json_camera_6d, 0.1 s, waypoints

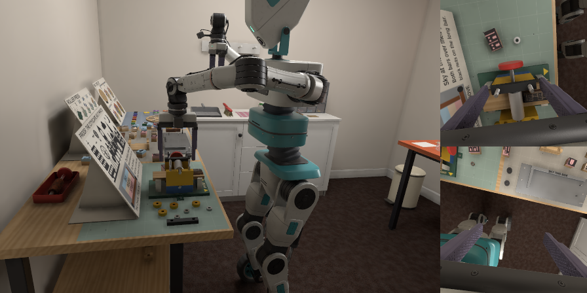R -20 -307 1366, -5 95 31, -29 -31 91, 128. L -157 40 1079, -5 95 31, 97 -3 22, 106. Base. Camera 1327, 5 -95 -31
{"right": {"position": [-0.020, -0.307, 1.366], "rotation": [-0.956, 0.041, -0.291, -0.289, -0.309, 0.906], "gripper": 0.128}, "left": {"position": [-0.157, 0.040, 1.079], "rotation": [-0.221, -0.310, 0.925, 0.974, -0.025, 0.225], "gripper": 0.106}, "base": [0.000, 0.000, 0.000]}

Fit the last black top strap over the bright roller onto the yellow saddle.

{"right": {"position": [-0.021, -0.307, 1.365], "rotation": [-0.956, 0.041, -0.291, -0.289, -0.309, 0.906], "gripper": 0.128}, "left": {"position": [-0.156, 0.016, 1.071], "rotation": [-0.213, -0.307, 0.927, 0.976, -0.020, 0.218], "gripper": 0.106}, "base": [0.000, 0.000, -0.001]}
